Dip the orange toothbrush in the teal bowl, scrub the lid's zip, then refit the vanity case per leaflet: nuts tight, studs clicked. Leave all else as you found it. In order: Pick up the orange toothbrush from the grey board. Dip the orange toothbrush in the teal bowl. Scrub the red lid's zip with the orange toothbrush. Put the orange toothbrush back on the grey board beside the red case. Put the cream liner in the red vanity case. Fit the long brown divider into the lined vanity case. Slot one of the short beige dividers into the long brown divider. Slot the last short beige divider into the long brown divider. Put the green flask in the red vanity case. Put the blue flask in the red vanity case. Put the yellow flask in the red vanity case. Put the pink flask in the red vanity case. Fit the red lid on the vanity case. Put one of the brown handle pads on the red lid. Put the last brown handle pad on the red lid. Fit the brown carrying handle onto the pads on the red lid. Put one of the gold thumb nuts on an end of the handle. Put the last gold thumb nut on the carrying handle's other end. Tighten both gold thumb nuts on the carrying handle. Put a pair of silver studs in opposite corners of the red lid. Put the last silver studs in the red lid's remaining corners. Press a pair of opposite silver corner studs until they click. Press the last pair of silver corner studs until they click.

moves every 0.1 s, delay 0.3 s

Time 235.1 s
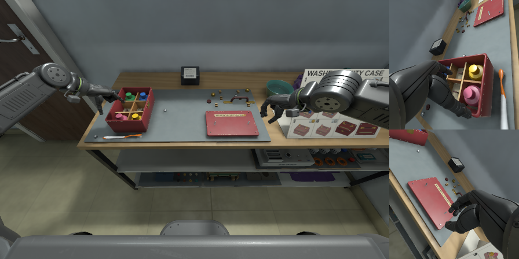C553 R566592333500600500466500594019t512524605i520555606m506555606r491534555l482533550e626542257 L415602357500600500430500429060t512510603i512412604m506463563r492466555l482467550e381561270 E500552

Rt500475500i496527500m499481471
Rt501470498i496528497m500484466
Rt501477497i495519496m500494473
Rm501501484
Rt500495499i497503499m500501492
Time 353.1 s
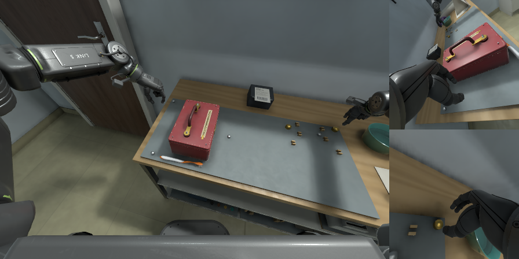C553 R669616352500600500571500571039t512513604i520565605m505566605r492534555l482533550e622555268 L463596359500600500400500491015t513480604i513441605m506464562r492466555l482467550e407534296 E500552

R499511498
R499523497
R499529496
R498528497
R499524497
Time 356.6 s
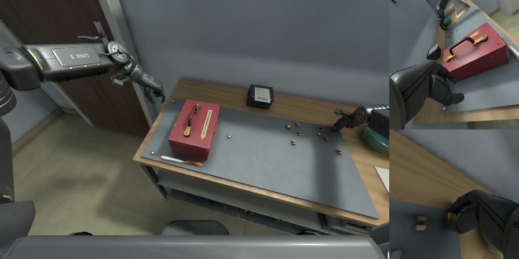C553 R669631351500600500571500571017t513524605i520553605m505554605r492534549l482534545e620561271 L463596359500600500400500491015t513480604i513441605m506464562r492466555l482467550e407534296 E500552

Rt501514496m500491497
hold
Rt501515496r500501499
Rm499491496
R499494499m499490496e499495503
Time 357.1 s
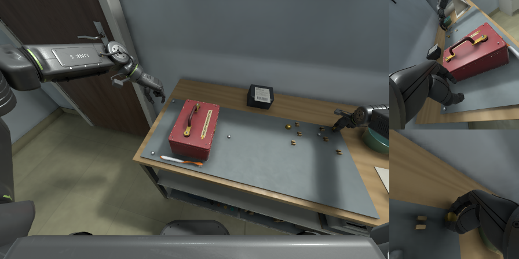C553 R669631351500600500571500571017t512524604i520553605m506554606r492535548l482535543e620561271 L463596359500600500400500491015t513480604i513441605m506464562r492466555l482467550e407534296 E500552

R499488499
R495479499501499500500
R488472499500498500500
R475466500500495500500
R459465502500491500500
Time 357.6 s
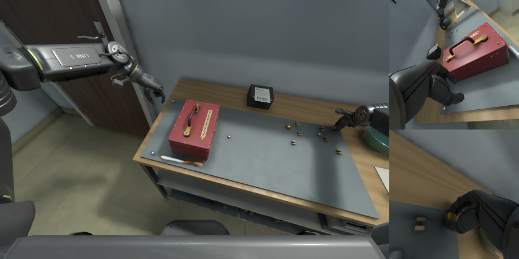C553 R669629351500600500571500571017t512524605i520553605m505554605r492536547l482535543e620560271 L463596359500600500400500491015t513480604i513441605m506464562r492466555l482467550e407534296 E500552

R447465503500488500500
R440465503500487501500
R439465503500486501500
R438465504500486501500
R438465504500485500500
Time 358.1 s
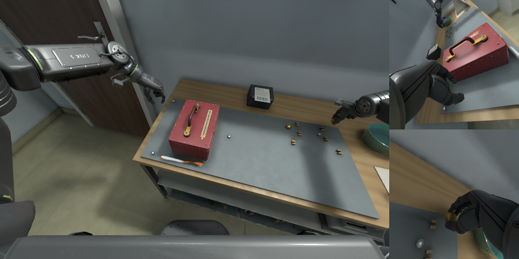C553 R655616352501600500563499578017t512524605i520553605m505554605r492536547l482535543e624553262 L463596359500600500400500491015t513480604i513441605m506464562r492466555l482467550e407534296 E500552

R438466504500486500500
R438467504500486501500e498490504
R436470504499485501500e496489510
R434475504499485501500e495490513
R432483504499484500500e493491517
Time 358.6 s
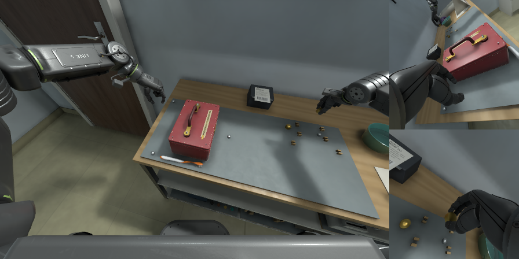C553 R630602354501600501546499589017t512524605i520553605m505554605r492536547l482535543e626550257 L463596359500600500400500491015t513480604i513441605m506464562r492466555l482467550e407534296 E500552

R431489505500484500500
R430494505500484501500
R430497504500484501500
R430498504500484501500
R431499504500484500500
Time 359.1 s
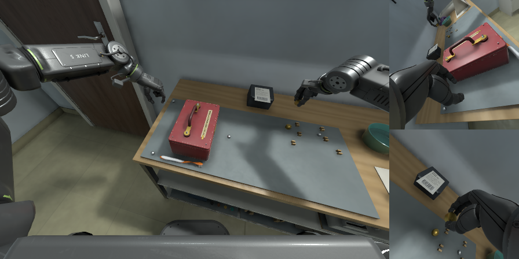C553 R602593356501600501525499597017t512524605i520553605m505554605r492536547l482535543e625546262 L463596359500600500400500491015t513480604i513441605m506464562r492466555l482467550e407534296 E500552

R431499504500484500500e480494533
R431499504500484500500e478492533
R431500504500484501500e475492534
R431499505500484501500e472494535
R431499505500484501500e469494535
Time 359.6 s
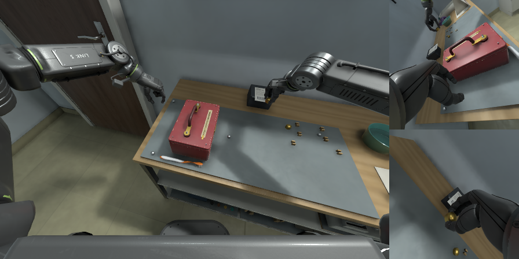C553 R573593358501600501503499600017t512524605i520553605m505554605r492536547l482535543e619544273 L463596359500600500400500491015t513480604i513441605m506464562r492466555l482467550e407534296 E500552

R431499504500484500500
R431499504500484500500t501516495i499496499m500489495
R431499504500484500500
R432500504500485501500
R432499504501485501500e457501529
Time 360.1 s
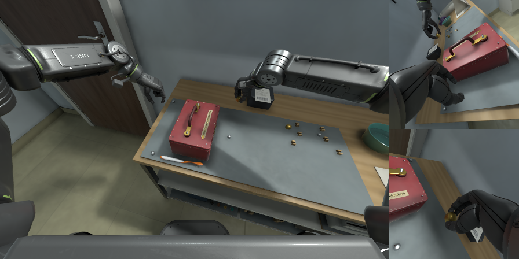C553 R544593361501600500479500598017t512524605i520553605m505554605r492536547l482535543e607541287 L463596359500600500400500491015t513480604i513441605m506464562r492466555l482467550e407534296 E500552

R432499504501485501500e454499527
R439502504501486501500
R452508503500489500500
R469510502500493500500
R485507500501496501500
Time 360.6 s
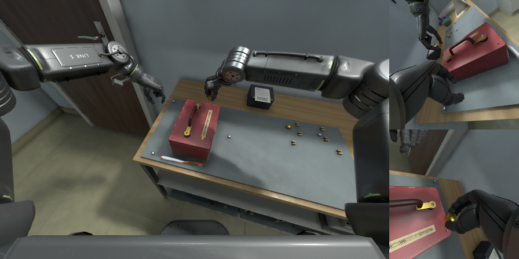C553 R515593363501600500458500591017t513524605i520553605m506554605r492536547l482535543e590541300 L463596359500600500400500491015t513480604i513441605m506464562r492466555l482467550e407534296 E500552

R495503499 L501499498
hold
hold
hold
hold
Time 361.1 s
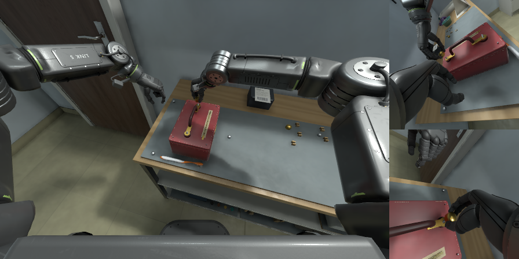C553 R504596364500600501450500587017t513524605i520553605m506554605r492536547l482535543e581543305 L463597359500600500400500491015t513480604i513441605m506464562r492466555l482467550e407534295 E500552

hold
R502499499
R503500499
hold
hold
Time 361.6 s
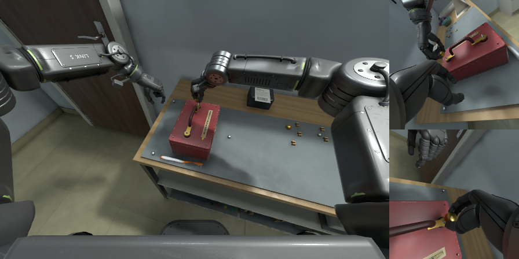C553 R504596364500600501450499587017t513524605i520553605m506554605r492536547l482535543e581543305 L463597359500600500400500491015t513480604i513441605m506464562r492466555l482467550e407534295 E500552

hold
R500505500499500499500
R499510500499500498500
R499513500
R500512499
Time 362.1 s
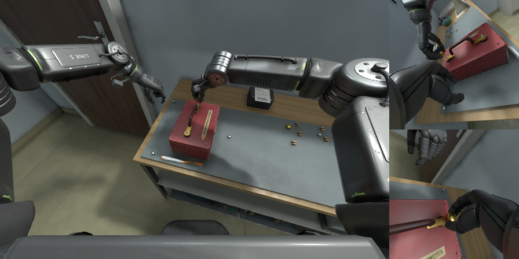C553 R505597364500600501450499587017t513524605i520553605m506554605r492536547l482535543e581543304 L463597359500600500400500491015t513480604i513441605m506464562r492466555l482467550e407534295 E500552

R500509499
R501507498
hold
R501502499
hold
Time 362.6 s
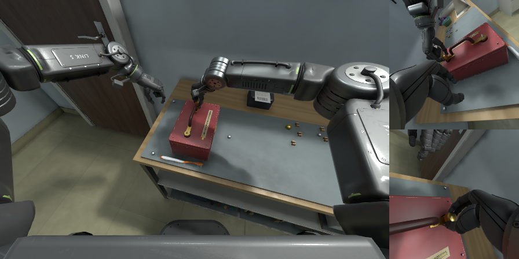C553 R505602364502600500450501587017t513524605i520553605m506554605r492536547l482535543e580545305 L463596359500600500400500491015t513480604i513441605m506464562r492466555l482467550e407534295 E500552

hold
Rt500508498i500498500m499494498
Rt500501500i500500501m500499500
Rt500499500i500501500m500501500
Rt500499500i500502500m500502500
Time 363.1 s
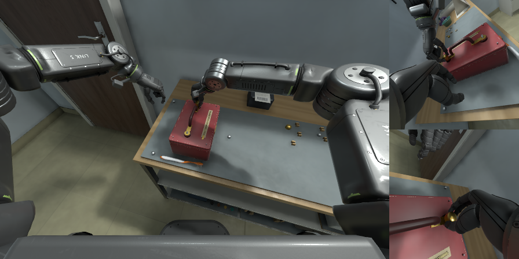C553 R505602364502600500450501587017t513524605i520553605m506553605r492536547l482535543e580546306 L463596359500600500400500491015t513480604i513441605m506464562r492466555l482467550e407534296 E500552

Rt500498500i500503499m500502500
Rt500498500i500503500m500503500
Rt500493500i500507500m500507500r500499503l500500501
Rt500494500l501498503
Rt500496500r500498506l500498505
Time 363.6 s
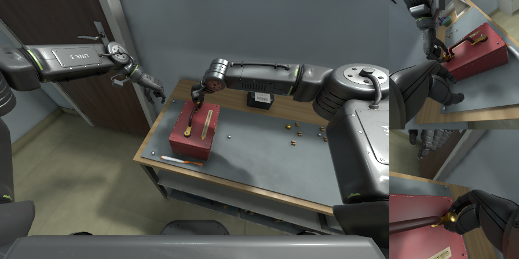C553 R505603364502600500450501587022t513521605i520556605m505556605r492536547l482535543e580546305 L463597359500600500400500491015t513480604i513441605m506464562r492466555l482467550e407534295 E500552

Rr500500503l500499502
Rr500500503l500500501
Rr500500502l500500501
hold
R500499499r500500502
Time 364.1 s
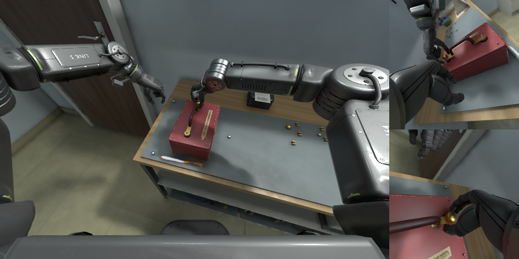C553 R505603364502600500450501587034t513516605i520562605m505563605r492535552l482533547e580546305 L463596359500600500400500491015t513480604i513441605m506464562r492466555l482467550e407534295 E500552

Rr500499502l501500502
hold
R500496499
R500490499l500500501
R501481499
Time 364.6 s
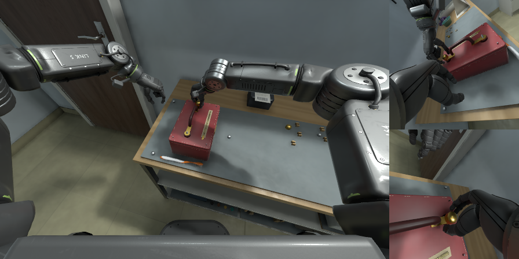C553 R505602364502600500450501587034t513516605i520562605m505563605r492534555l482533549e580546305 L463596359500600500400500491015t513480604i513441605m506464562r492466555l482467550e407534295 E500552

R501473499e500485498
R500473499
R500482498
hold
hold
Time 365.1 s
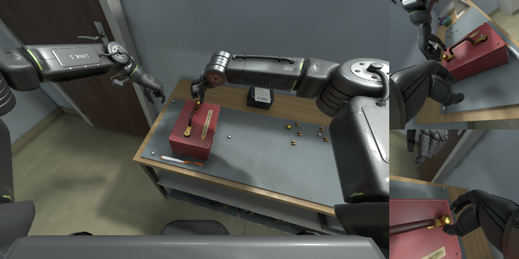C553 R505596364502600500450501587034t513516605i520562605m505563605r492534556l482533550e580543305 L463596359500600500400500491015t513480604i513441605m506464562r492466555l482467550e407534295 E500552

hold
hold
R512495498500502500500t500497500i500503500m500503500
R526492497500504500500
R544492496500506500500
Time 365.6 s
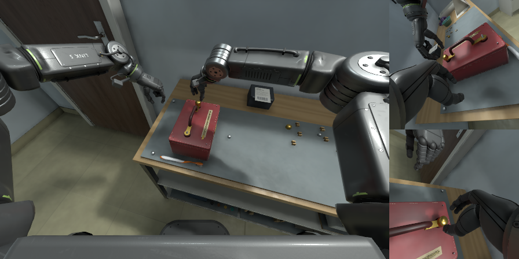C553 R504593364502600500450501587034t513516605i520562605m505563605r492534556l482533550e580540305 L463596359500600500400500491015t513480604i513441605m506464562r492466555l482467550e407534295 E500552

R557495494500507500500
R566498493500509500500e544499475
R569499493500509500500
R569499493499509500500
R568499493499509500500
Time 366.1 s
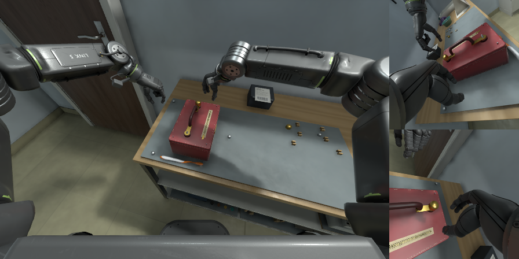C553 R519591363501600500456500590040t513513605i520565605m505565605r492534556l482533550e589540300 L463596359500600500400500491015t513480604i513441605m506464562r492466555l482467550e407534295 E500552

R568500493499510500500
R568500493500510500500e533504466
R569500493500510500500e529504467
R568500493500509500500e527505466
R567504493500509500500e524507467
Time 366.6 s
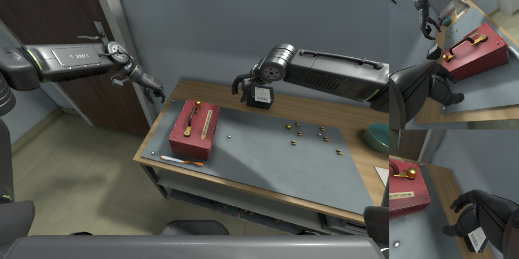C553 R548591361501600500469501595040t513513605i520565605m505566605r492534556l482533550e608541287 L463596359500600500400500491015t513480604i513441605m506464562r492466555l482467550e407534296 E500552

R566509493500509500500
R564518493500509499500
R562526493500508499500
R559533494500508499500
R556536494500508500500
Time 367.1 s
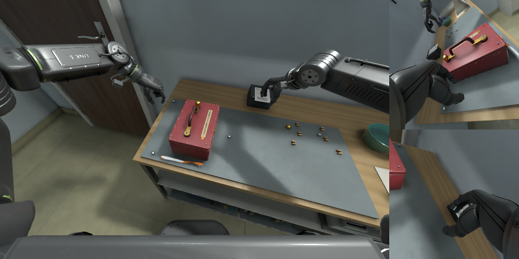C553 R577593358500600500482500598040t513513605i520565605m505566605r492534556l482533550e619544272 L463596359500600500400500491015t513480604i513441605m506464562r492466555l482467550e407534296 E500552

R555538494500508500500
R554538494500508500500
R549534494500507499500
R541528495500506499500
R526518496
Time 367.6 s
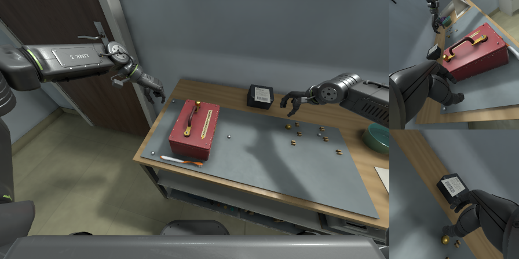C553 R601607356500600499494501600040t513513605i520565605m505566605r492534556l482533550e624550263 L463596359500600500400500491015t513480604i513441605m506464562r492466555l482467550e407534296 E500552

hold
hold
hold
hold
hold
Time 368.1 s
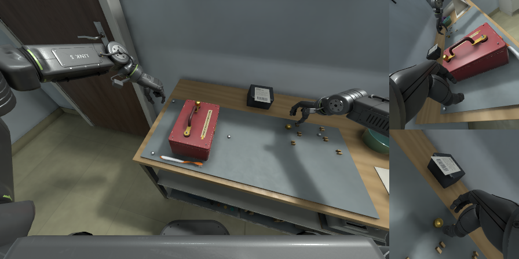C553 R615617355500600499500501600040t513513605i520565605m505566605r492534556l482533550e625553260 L463596359500600500400500491015t513480604i513441605m506464562r492466555l482467550e407534296 E500552

hold
R498499499
hold
R498499499
hold
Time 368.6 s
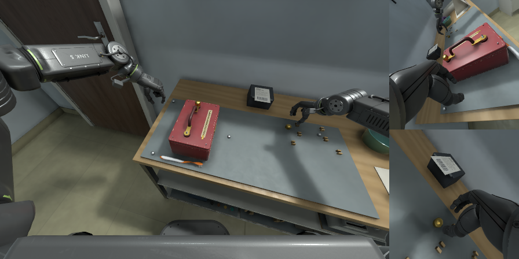C553 R615617355500600499500501600040t513513605i520565605m505566605r492534556l482533550e625553260 L463596359500600500400500491015t513480604i513441605m506464562r492466555l482467550e407534296 E500552

hold
R499511499e499498505
R498522499501500500500
R499528499
R499527498
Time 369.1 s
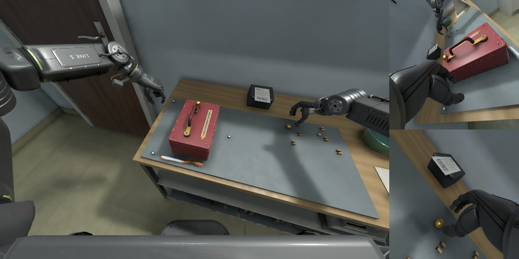C553 R614617355500600499500501600040t513513605i520565605m505566605r492534556l482533550e625553260 L463596359500600500400500491015t513480604i513441605m506464562r492466555l482467550e407534296 E500552

R499524498
R499520499
R499513499
hold
hold
